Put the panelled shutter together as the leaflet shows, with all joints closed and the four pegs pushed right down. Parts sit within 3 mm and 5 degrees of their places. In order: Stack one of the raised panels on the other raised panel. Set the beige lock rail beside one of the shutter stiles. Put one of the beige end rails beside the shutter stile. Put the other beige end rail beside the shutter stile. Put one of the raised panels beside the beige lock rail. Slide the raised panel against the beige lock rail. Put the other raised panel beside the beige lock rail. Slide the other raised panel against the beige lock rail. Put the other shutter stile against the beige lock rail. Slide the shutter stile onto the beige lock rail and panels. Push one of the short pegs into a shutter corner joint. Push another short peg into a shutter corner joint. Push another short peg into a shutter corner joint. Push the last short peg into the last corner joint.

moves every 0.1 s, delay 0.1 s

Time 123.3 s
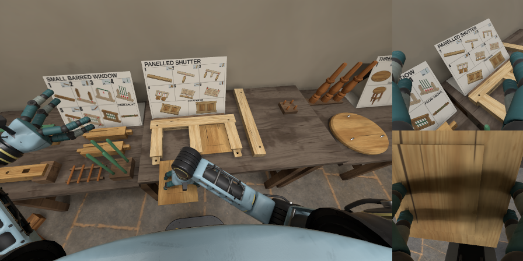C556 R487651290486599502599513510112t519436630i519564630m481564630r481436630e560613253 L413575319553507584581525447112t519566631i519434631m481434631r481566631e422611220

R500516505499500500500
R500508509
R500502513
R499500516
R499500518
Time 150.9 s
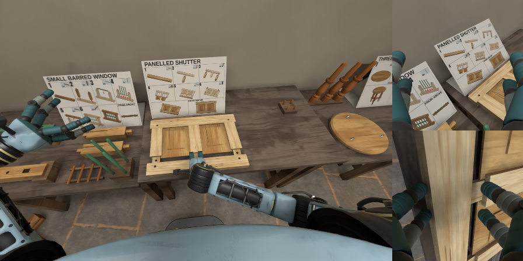C556 R501654310495585553492447584056t519460631i519533631m481533631r481460631e576610256 L413575319553507584581526447112t519566631i519434631m481434631r481566631e422611220

R489497497483500498500i500504500m500505500r500495500
R488496499480500498500t500499500i500507500m500507500r500499500
R487496501479500498500t500501500
R486496502479500498500t500502500r500502500
R486496501479500498500
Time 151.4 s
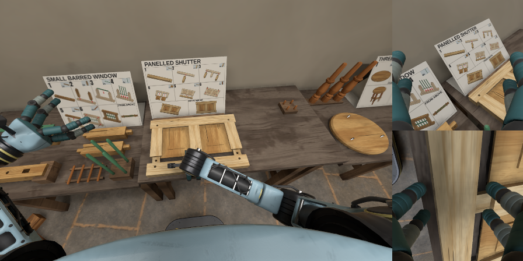C556 R497653309497595530491470595065t519458631i519540631m481540631r481458631e568611259 L413575319553507584581525447112t519566631i519434631m481434631r481566631e422611220

R487497501479500498500
R488501501481500499500
R490507501484500499500
R494511501490500499500
R498513501495500500500
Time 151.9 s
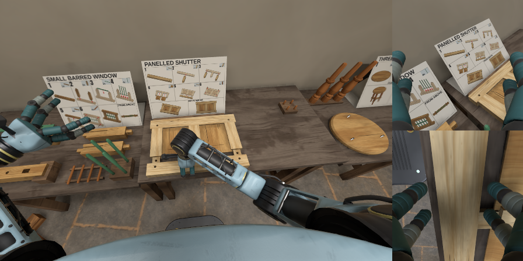C556 R491654310500600503491497600065t519459631i519541631m481541631r481459631e556609266 L413575319553507584581525447112t519566631i519434631m481434631r481566631e422611220

R501510500
hold
hold
R501500499t500506500i500494500m500494500r500506500
Rt500512500i500488500m500488500r500512500
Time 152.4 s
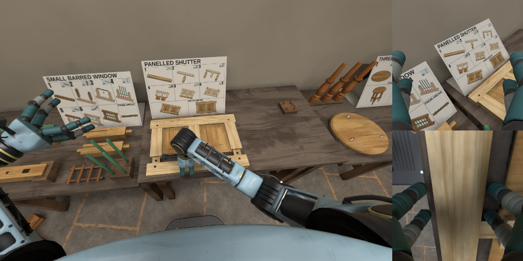C556 R491658310500600500491500600065t519459631i519541631m481540631r481459631e554609267 L413575319553507584581525447112t519566631i519434631m481434631r481566631e422611220

Rt500512500i500488500m500488500r500512500
Rt500503500i500494500m500494500r500505500
Rt500510498i500482497m500482497r500516497
Rt500520494i500467489m500467489r500531490
Rt500526491i500460484m500460484r500538485
Rt500525492
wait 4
R501498499
hold
hold
R502498500
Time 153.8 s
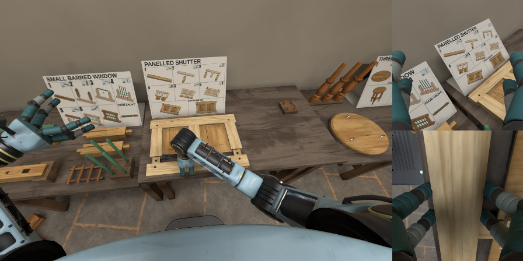C556 R491658310500600500491500600048t519468630i519533631m481533631r481468631e554609266 L413575319553507584581525447112t519566631i519434631m481434631r481566631e422611220

R503498500e503498504
hold
R503499500
R501499500
R500499500
R498498500
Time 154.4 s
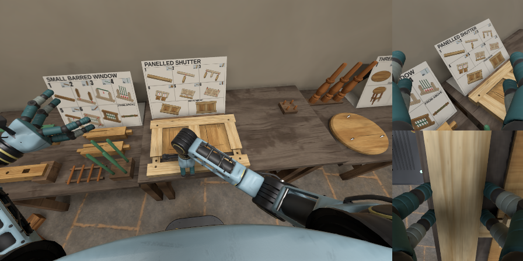C556 R492658310500600500491500600048t519468630i519533631m481533631r481468631e555608267 L413575319553507584581525447112t519566631i519434631m481434631r481566631e423611220

R498498500
R498498500
hold
hold
R501498501
